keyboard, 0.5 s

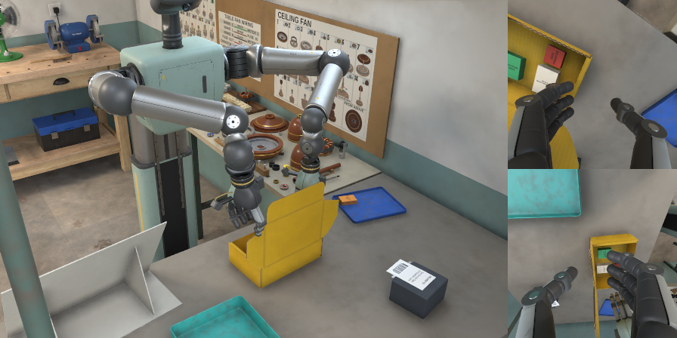R -12 783 1106, 12 98 13, -60 -3 80, 44, tips 0 -32 145, 23 30 146, 0 30 147, -23 30 146. L 172 913 1380, -1 100 -1, 54 1 84, 56, tips 0 37 145, 23 -36 146, 0 -36 147, -23 -36 147. Base. Camera 1834, 0 48 87, 100 0 0

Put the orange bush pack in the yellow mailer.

R> x1 L> d101 f10 w108 q24
